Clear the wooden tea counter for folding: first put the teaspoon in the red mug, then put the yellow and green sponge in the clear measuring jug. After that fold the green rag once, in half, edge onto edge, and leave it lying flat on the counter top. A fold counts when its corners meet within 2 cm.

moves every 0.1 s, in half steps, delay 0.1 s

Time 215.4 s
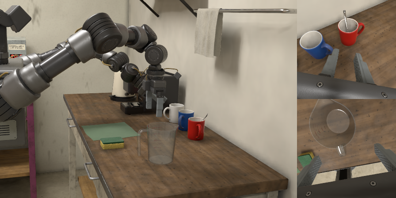C513 R504592589498600500531500405110e461516543 L518603681577561483463521410032e411542716

R451540567500502522494 L407508538519524530504
R443546578499502526500 L410508537519524530500e459474524
R441550584501504526496 L407508538519524530500e461478522
R439548584501504526500 L407508538517522530500e464476516
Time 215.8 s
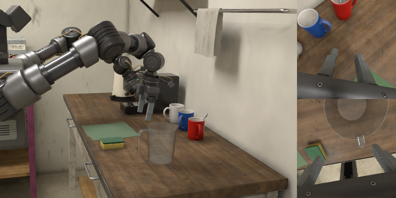C513 R494600603482598500529505404096e463523554 L499604688560578480444523421036e402535722

R439546582501502526495 L407508538519522530504e466480514
R439546582501502528500 L407506538519522530500e471480511
R439548584501504528496 L407504540519524530500e473476505
R439548584501504526500 L405506540519524530500e477482506
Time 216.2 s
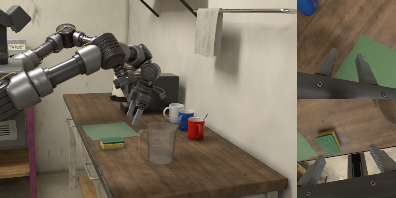C513 R481610620464593500525510404087e462533570 L480606695540590483428520433040e394531725

R441550580501502524500 L405506540519524530504e479484504
R451558563502502520500 L405504540519522530500e481488504
R464564540501502514500 L407502540517522530500e486490502
R478558518 L414502537517520528500e486486501
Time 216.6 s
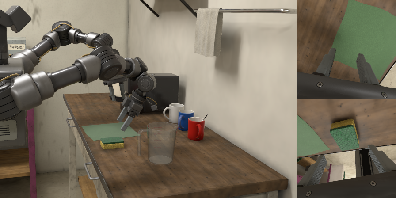C513 R470621634449586501522514403087e458546586 L461607704519598490415511448044e389527727

R489544505 L422500532515518526503
R496524500 L437500525514516522500
L454500519510510517500
R500500500 L475500511505506509500
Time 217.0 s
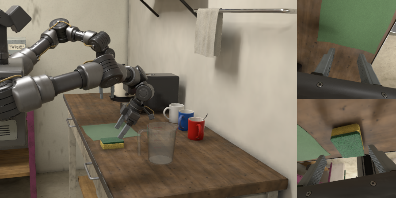C513 R467629636448585501521515403087e460553587 L447607709503600499408502460047e386525727

L491500505
hold
hold
hold
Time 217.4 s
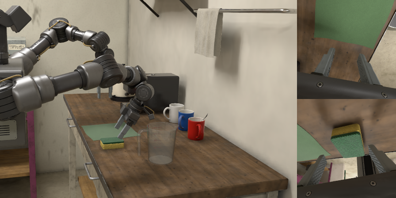C513 R467629636448585501521515403087e460553587 L445607710501600500408500462047e386524726

R496514500
R490530499
R490542499
R494542499
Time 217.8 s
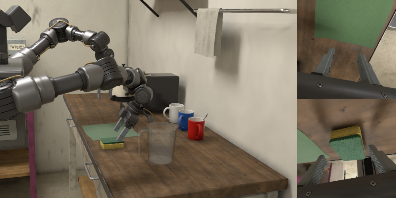C513 R466633636448585501521515403087e461555586 L444607710500600500408500462047e386524726

R496538500
R498530500
R498518500
hold
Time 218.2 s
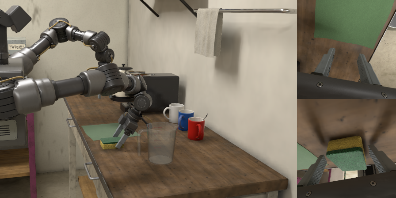C513 R466640636448585502521515403087e462561586 L445607710500600500408500462047e386524726

hold
R500498500500498500460
hold
hold
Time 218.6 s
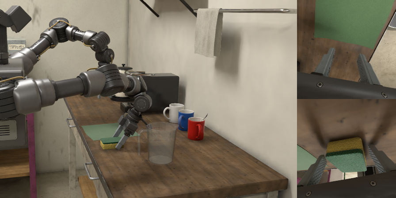C513 R466641636448585501522515404087e462561586 L445607710500600500408500462047e386524726

hold
hold
hold
hold
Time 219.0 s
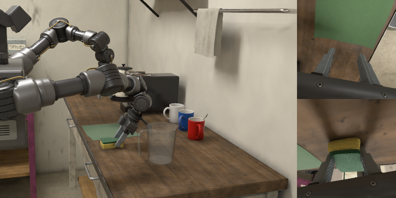C513 R466640636448585501522515404049e462561586 L445607710500600500408500462047e386524726

hold
R502482500503500494500
R504462500505498487500
R506440499506496479500e517442456
R509426495507494475500
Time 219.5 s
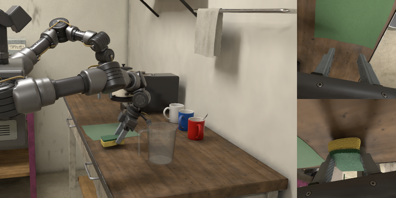C513 R466636636453588503524515404049e463558583 L445607710500600500408500462047e386524726

R517420488507494473500
R530420481507492471500
R548422469510492467500
R559422460510492465500
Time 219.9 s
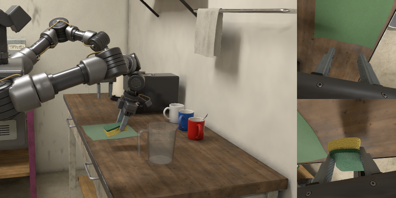C513 R471620633472596506532515406049e466544573 L445607710500600500408500462047e386524726

R563422452510492465500e497430429
R563420452510492465500e491430431
R563422452510492465500
R565422455508492465500
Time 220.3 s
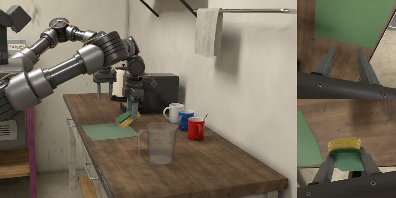C513 R484604624496599513540513409049e466530559 L445607710500600500408500462047e386524726

R567430453508492465500
R570438449510492465500
R574456444510492465500
R579472440510492463500
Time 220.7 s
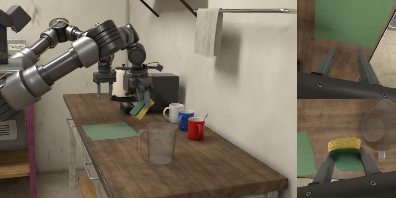C513 R498590614520596520548508413049e464521544 L445607710500600500408500462047e386524726

R579490440508494467500e502504422
R574500446507494471500e504510428
R557504458507496477500
R537504470504496482500
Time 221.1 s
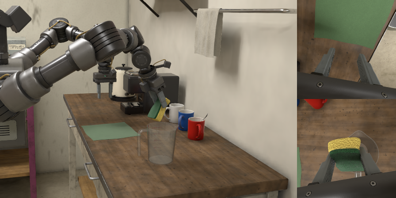C513 R514588603540588527553502416049e465522528 L445607710500600500408500462047e386524726

R520502486503498490500
hold
hold
hold
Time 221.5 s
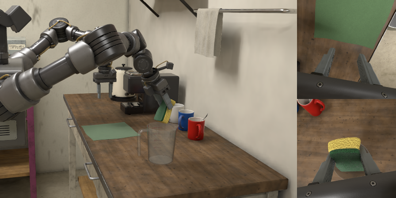C513 R518588600544585529555500416049e466524523 L445607710500600500408500462047e386524726

hold
R500518498
R500538498
R500560500
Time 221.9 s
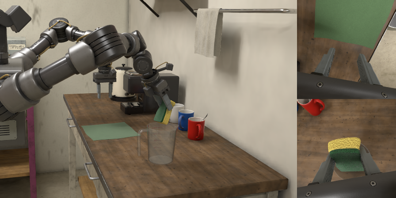C513 R517591600544585529555500416049e466524523 L444607710500600500408500462047e386524726

R502572500e518534500
R500580500
R500578500
R500570500
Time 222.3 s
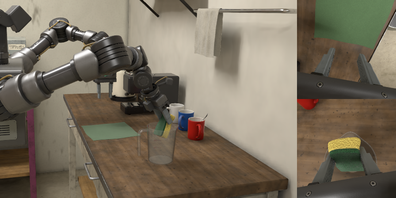C513 R518605600544585529554500416049e470531523 L445607710500600500408500462047e386524726

R500560500
R500548500
R500536500500500500518
R498520500e502506502
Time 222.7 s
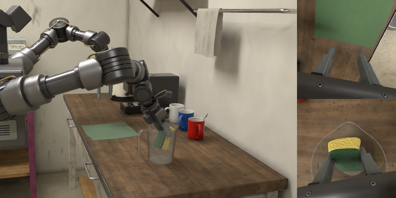C513 R518617600544585529554500416049e473539523 L445607710500600500408500462047e386524726

hold
hold
hold
hold
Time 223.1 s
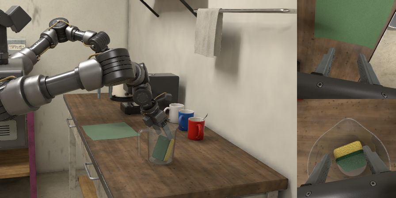C513 R518619600544585529554500416067e473540523 L445607710500600500408500462047e386524726

hold
hold
R500478500
R500454500
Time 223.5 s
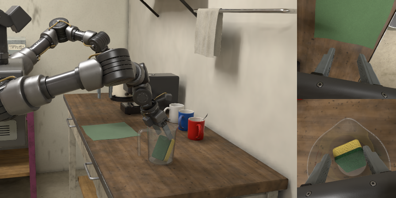C513 R518619600544585529554500416067e473540523 L445607710500600500408500462047e386524726

R498426502
R493414507500498500497
R481430526498486500500e483458510
R467458545498474500500e488468519
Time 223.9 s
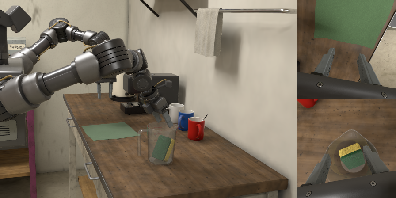C513 R517604601544585530556500417067e471533523 L445607710500600500408500462047e386524726

R455486562498466502500
R448500569496462502496
R446506573496460502500
R444508572498460502500
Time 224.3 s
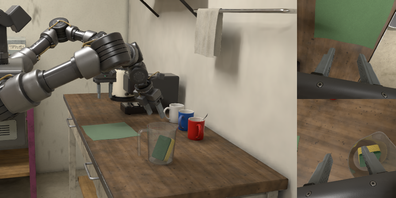C513 R507601614535586537574498433060e469529528 L445607710500600500408500462047e386524726

R444508572498460502500e500500540
R442508572498460500495
R442506572498460500500
R444508570498460502500
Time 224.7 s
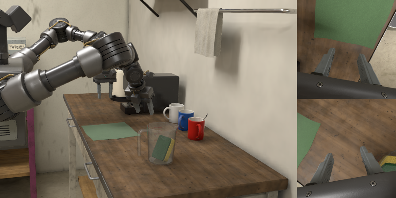C513 R496603629523587544590498457055e469530537 L445607710500600500408500462047e386524726

R446506571498460502500
R444508568498460502495e492502557
R442508570498460502500
R442506568496460500500
